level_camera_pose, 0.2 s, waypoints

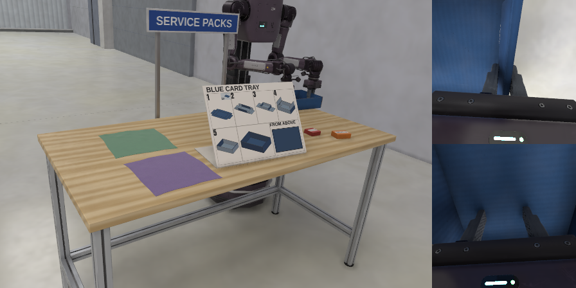R 448 518 2044, 0 100 0, 49 0 -87, 60. L 630 499 2122, -2 100 -1, 88 2 48, 16. Base. Camera 533, 2 37 93, 100 -7 0
R612629761500600500549500413060 L658625781498600499588502548016 B500500500

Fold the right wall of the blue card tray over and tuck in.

R612633761500600500549500413060 L658625781500600500587500550008
